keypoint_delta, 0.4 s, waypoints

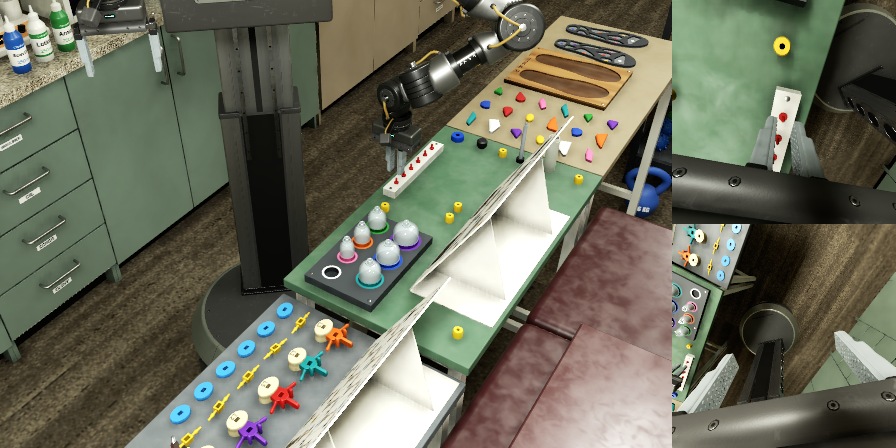R -399 633 1221, 0 100 0, -99 0 -12, 110. L 120 1054 1481, 0 100 1, -82 0 58, 17. Base. Camera 1125, -2 64 77, 100 2 0

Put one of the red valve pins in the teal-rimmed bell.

R500500499 L501511500498500500498501500 B500500500
